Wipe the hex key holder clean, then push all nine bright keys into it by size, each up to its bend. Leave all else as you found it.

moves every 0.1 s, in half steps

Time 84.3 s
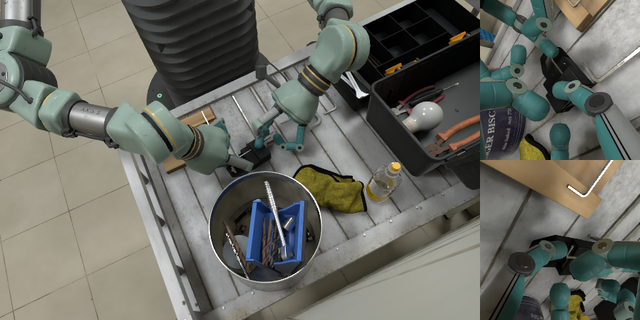C564 R479655327536590524578457545009t500500646i516509608m484509609e393601341 L494651333434562457473535590010t500500646i516490609m484491608e535634426

R506506516502506500500
R509496513504508500500
R505488510
R500482504
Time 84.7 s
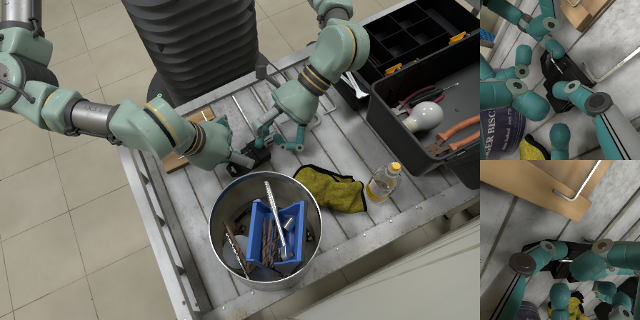C564 R480655329537590524580456542009t500500646i516509608m484509609e393602341 L494651333434562457473535590010t500500646i516490609m484491608e535634426

R498482500
R489490495496492500500
R483496490492482499500
R486494483492482499500
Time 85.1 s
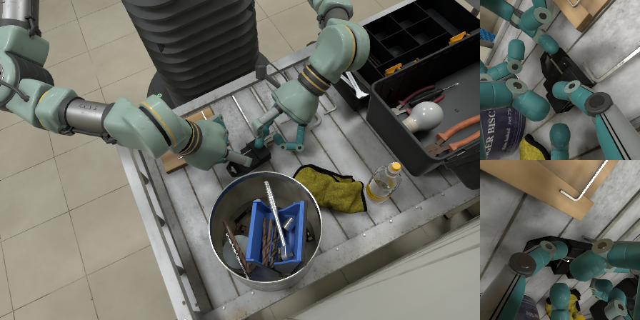C564 R478653328536590524577457548009t500500646i516509608m484509609e392601341 L494651333434562457473535590010t500500646i516490609m484491608e535634426

R498488482
R509488491502506502500
R514494503508518501500
R517498510508518501500
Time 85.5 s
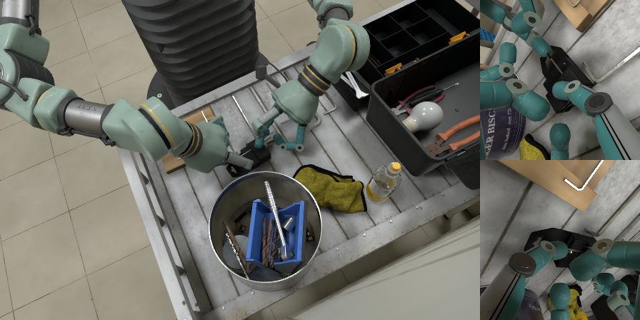C564 R479652327536590524578457544009t500500646i516509608m484509609e393599340 L494651333434562457473535590010t500500646i516490609m484491608e535634426

R517498512 Lt500518508
R522498514
R526498515
R526498517
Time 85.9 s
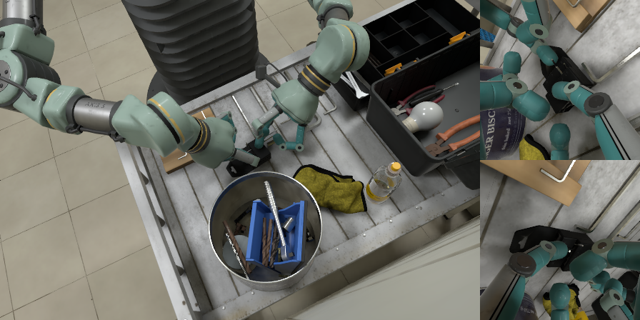C564 R483652329537590524580456542009t500500647i516509608m484509609e395600340 L494651333434562457473535590010t500499646i516490609m484491608e535634426

R524498516 Lt500519509
R520498514
R513500509
R507500505
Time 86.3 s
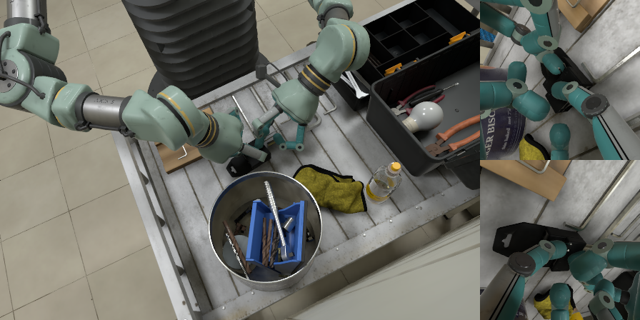C564 R486652331537590524580456542010t500499647i516509608m484509609e398601341 L494651333434562457473535590011t500499647i516490609m484491608e535634426

Lt500521508
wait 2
R500498500t500502499 Lt500522508
R494494499500498500500
R487490491496494502500t500503499
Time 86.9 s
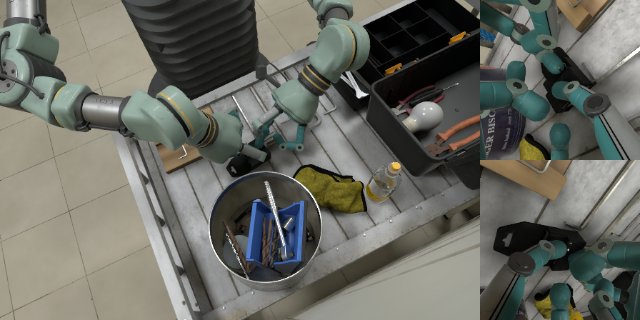C564 R485651331537590524579456542010t500499647i516509608m484509609e398601341 L494651333434562457473535590010t500499646i516490609m484491608e535634426

R478486486493488507500
R474482483487478511500t500501500
R474480481483472514500t500499500
R474480481482468516500
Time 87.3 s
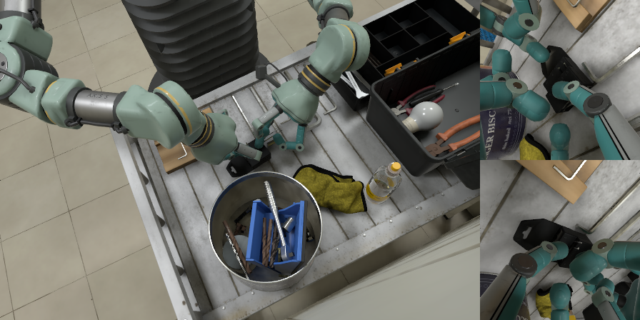C564 R481649328528594521575465556010t500501646i516509608m484509609e398595339 L494651333434562457473535590010t500499646i516490609m484491608e535634426

R474478481482468516500
R474478481480468516500
R476478482480466516500
R476480482480466518500
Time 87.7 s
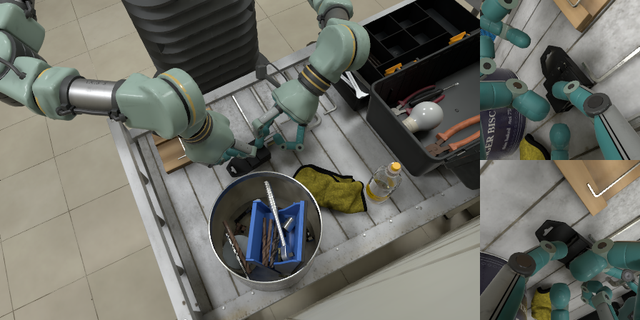C564 R476645324515598513565480573009t500500646i516509608m484509609e400587337 L494651333434562457473535590010t500499646i516490609m484491608e535634426

R476480482482466518500
R474480483482468518500
R476480484482470516500
R481484488485476512500
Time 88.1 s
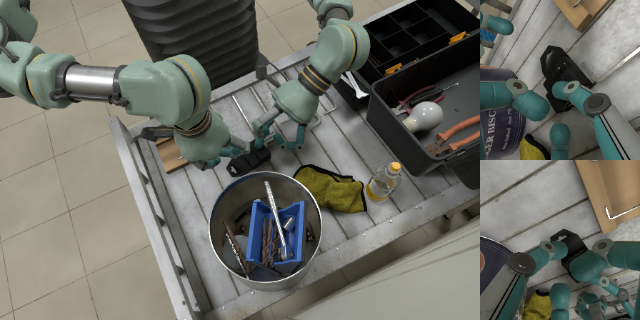C564 R472642321503600504551495586009t500500646i516509608m484509609e402579336 L494651333434562457473535590010t500499647i516490609m484491608e535634426

R487488491489482509500
R491494495
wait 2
R500498500 Lt500522508
hold
Rt500499500
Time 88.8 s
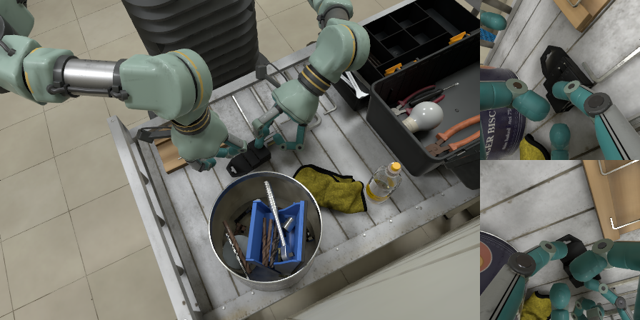C564 R470641319500600500546500589009t500500646i516509608m484509609e402577336 L494651333434562457473535590010t500500646i516490609m484491608e535634426

Rt500488505i503502511m497502511
Rt500464509i518510531m482510531 Lt500521508
Rt500442506i540523537m460523537
Rt500438497i548528525m452528525
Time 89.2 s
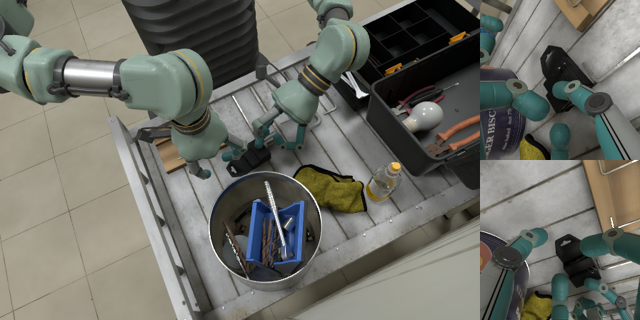C564 R470641319500600500546499589058t500465655i533519639m467519639e402577336 L494651333434562457473535590010t500500646i516490609m484491608e535634426

Ri534520509m466520509
Rt500474492i519511499m481511499
hold
Lt500520508
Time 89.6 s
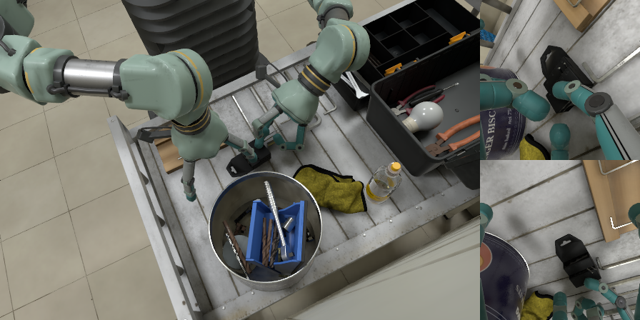C564 R470641319500600501546499589142t500420647i569540647m431540647e402577336 L494651333434562457473535590010t500500646i516490609m484491608e535634426

Rt500504499i497498499m503498499
Rt500514500i490494500m510494500
Ri490494500m510494500
Rt500510500i490494500m510495500
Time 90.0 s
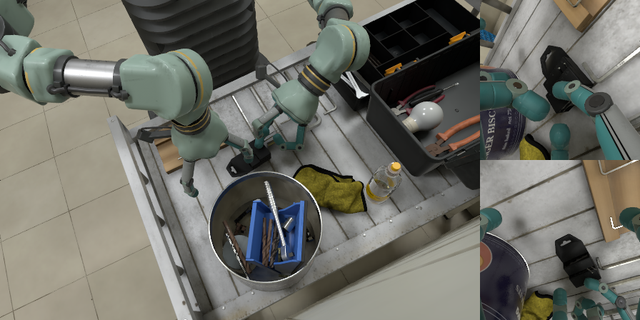C564 R470641319500600501546499589122t500431647i560535647m440535647e402577336 L494651333434562457473535590010t500500646i516490609m484491608e535634426

Rt500506500i490494500m509495500
Rt500504500i490494500m509495500
Rt500504500i490494500m509494500
Rt500506500i490494500m509494500
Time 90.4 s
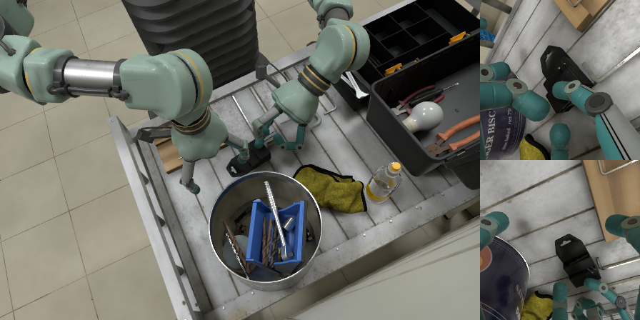C564 R470641319500600501546499589101t500438647i548528647m451528647e402577336 L494651333434562457473535590010t500500646i516490609m484491608e535634426

Rt500508500i490494500m509494500
Rt500509500i490494498m510495500 Lt500519508
Rt500509500i490494494m510495496
Rt500508500i490494490m510494492
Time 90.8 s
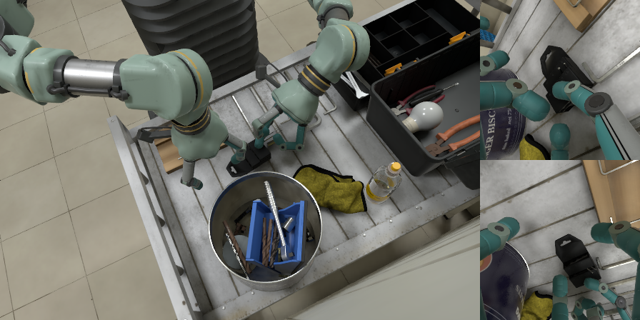C564 R470641319500600501546499589074t500449647i535520643m463522645e402577336 L494651333434562457473535590010t500500646i516490609m484491608e535634426

Rt500508500i489494488m511494488
Rt500511494i490495492m510494490
Rt500512490i491495495m509495493
Rt500512488i492495499m509495497
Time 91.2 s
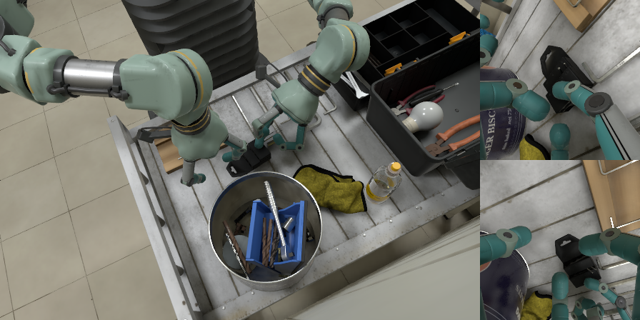C564 R470641319500600501546499589046t500463639i523513633m475514633e402577336 L494651333434562457473535590010t500500646i516490609m484491608e535634426

Rt500512491i493496499m509495499
Rt500509495m505497500
Rt500506498i495497500m505497500
Rt500504500
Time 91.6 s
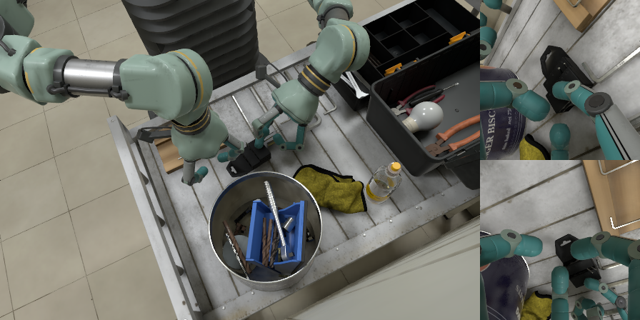C564 R470641319500600501546499589028t500474633i517510633m483510633e402577336 L494651333434562457473535590010t500500646i516490609m484491608e535634426

Rt500504500m503498500
Rt500505500
Rt500506500
Rt500505500
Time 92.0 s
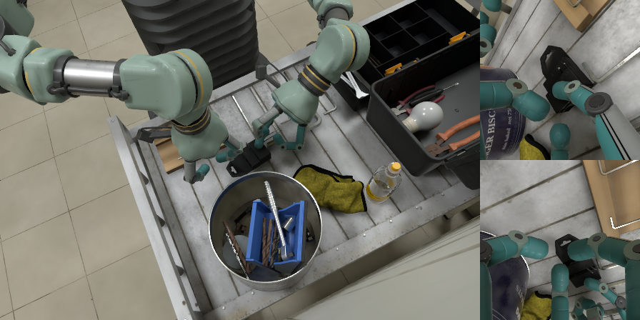C564 R470641319500600501546499589021t500480633i515509633m485509633e402577336 L494651333434562457473535590010t500500646i516490609m484491608e535634426

R500498502500498500500t500502499i497498498m503498498 Lt500518508
R498500504500494500500t500502500i501500500m500500499
R499500508500486500500i501501500m499500500
R497500514500476500500
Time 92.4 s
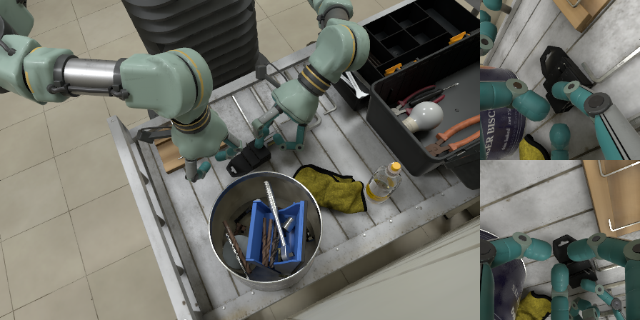C564 R470642320500600501541499591019t500482633i515508632m485508632e402577336 L494651333434562457473535590010t500499646i516490609m484491608e535634426

R498500520500466500500
R496500524500460500500
R497502526500456500500
R497500526500456500500 Lt500519508
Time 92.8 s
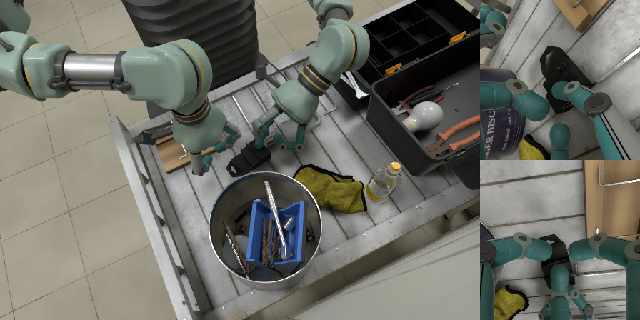C564 R470642324500600500518500598019t500483633i515509632m485508632e401576335 L494651333434562457473535590010t500499646i516490609m484491608e535634426

R496500524500456500500
R496500524500456500500
R495502527500456500500
R497502526500456500500
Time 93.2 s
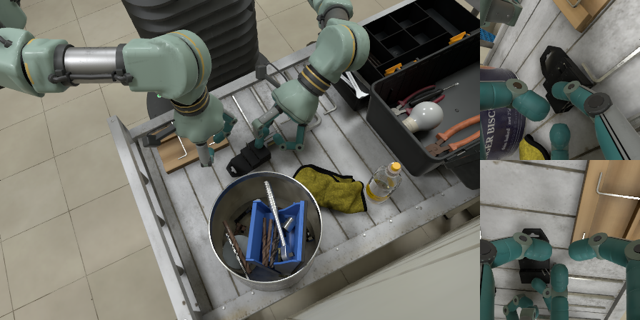C564 R469642329500600500491500600019t500483633i515509632m485508632e400575335 L494651333434562457473535590010t500499646i516490609m484491608e535634426

R497502526500456500500
R497504526500456500500
R497504528500456500500
R497506528500456500500 Lt500520509
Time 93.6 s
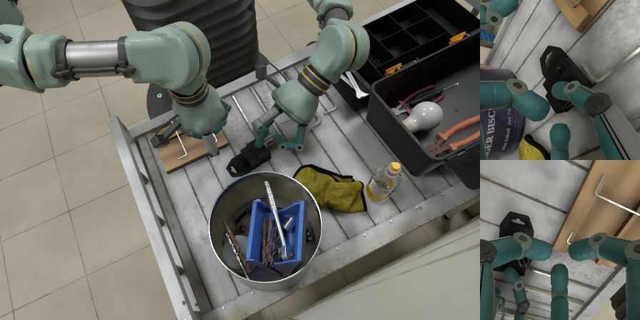C564 R469643334500600500464500593019t500483633i515509632m485508632e399574335 L494651333434562457473535590010t500499646i516490609m484491608e535634426

R497506528500456500500
R495508529500456500500
R495508529500456500500 Lt500520508
R495508529500456500500
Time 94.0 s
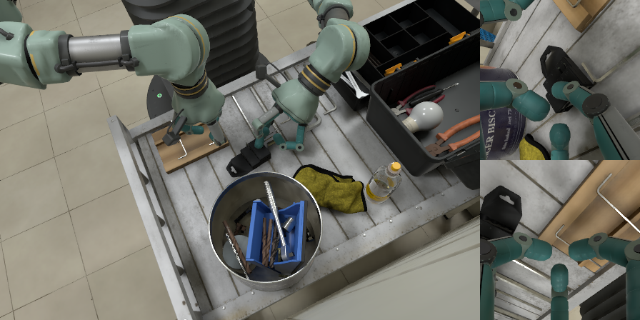C564 R468645339500600500441500580019t500483633i515509632m485508632e399573335 L494651333434562457473535590010t500499647i516490609m484491608e535634426

R497508528500456500500
R497508528500458500500
R497506528500460500500 Lt500521508
R496506522500468500500
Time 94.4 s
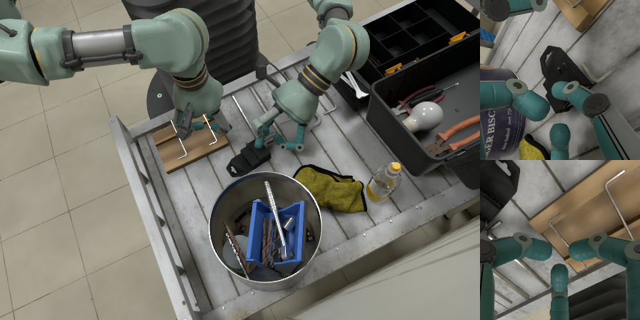C564 R467646344500600499422500563019t500483633i515509632m485508632e399573335 L494651333434562457473535590010t500499646i516490609m484491608e535634426

R498504516500476500500
R499502508500486500500
hold
Lt500521508
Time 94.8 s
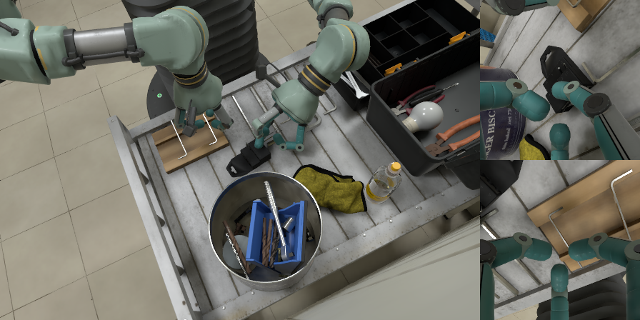C564 R467647345500600499417500556019t500483633i515509632m485508632e399572335 L494651333434562457473535590010t500499646i516490609m484491608e535634426

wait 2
R500512502 Lt500521508
R500528502502500500500
R498546504
R498550504
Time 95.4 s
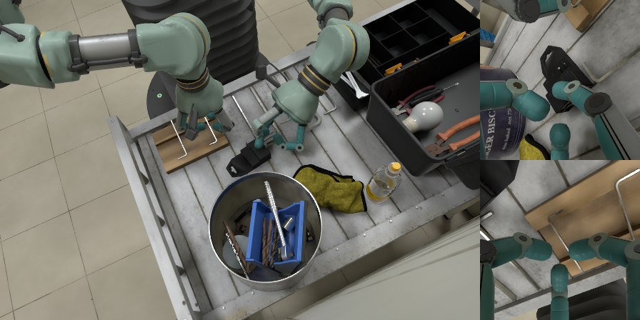C564 R467651345500600500417500556019t500483633i515509632m485508632e400575335 L494651333434562457473535590010t500500646i516490609m484491608e535634426

R500542504500502500500
R500526502
R500512500
hold
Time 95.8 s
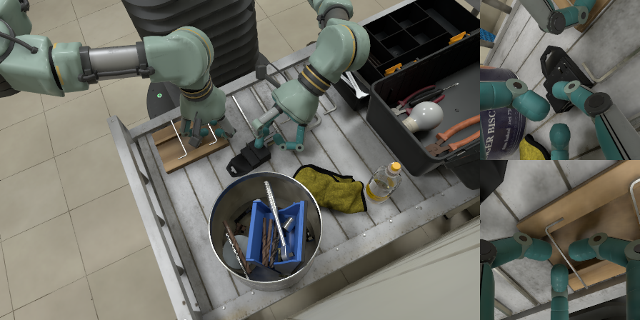C564 R467657346500600500417500556019t500483633i515509632m485508632e400579336 L494651333434562457473535590010t500500646i516490609m484491608e535634426

hold
Rt500504500i497498500m504498500
Rt500505500i496497500
Rt500505500i496497500m504498500
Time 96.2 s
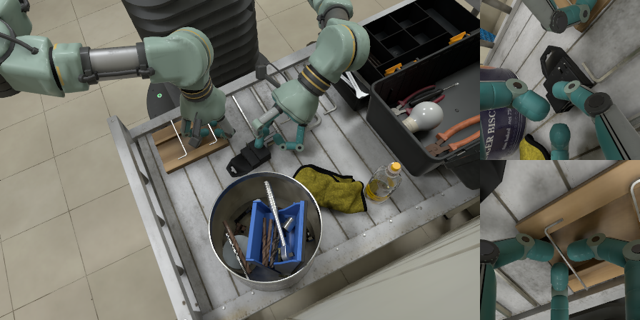C564 R467657346500600500418500557014t500486633i513508633m487507633e400579336 L494651333434562457473535590010t500500646i516490609m484491608e535634426

Rt500505500i496497500m504498500
Rt500504500i496498500m504498500
Rt500505500i495498500m504498500
Rt500505500i495498500m505498500 Lt500520508
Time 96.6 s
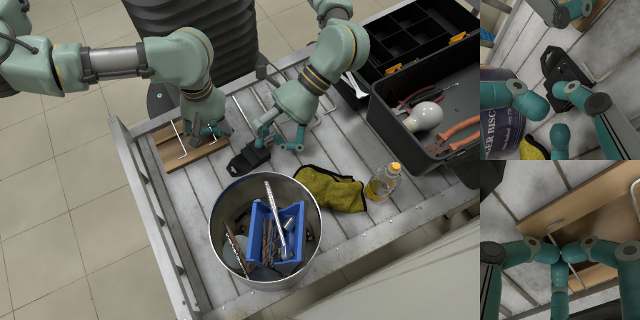C564 R467657346500600500418500557003t500491633i509505633m491505633e400579336 L494651333434562457473535590010t500500646i516490609m484491608e535634426

Rt500505500i499500500m504498500
Rt500501499i499499499m501499499
Rt500503496i495496495m505497495
hold
R500496500t500504497i494496496m505497496
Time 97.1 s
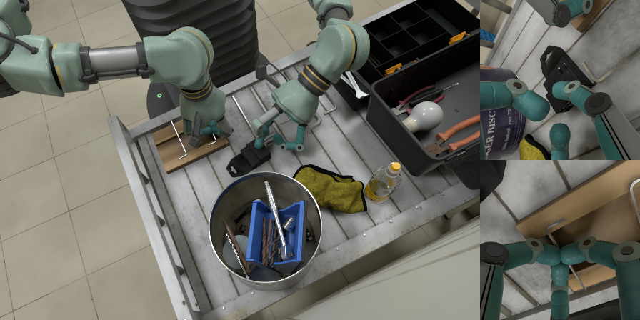C564 R467657346500600500418500557000t500493632i508504632m493504632e400579336 L494651333434562457473535590010t500500646i516490609m484491608e535634426

R500488500
R500474500
R500462500
R500456500
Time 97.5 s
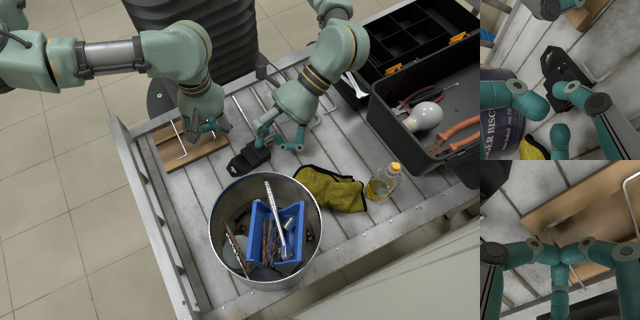C564 R467653346500600500417500556000t500493632i507504632m493504632e400577335 L494651333434562457473535590010t500500646i516490609m484491608e535634426

R500458500
R498472502
R500484500
R500494500
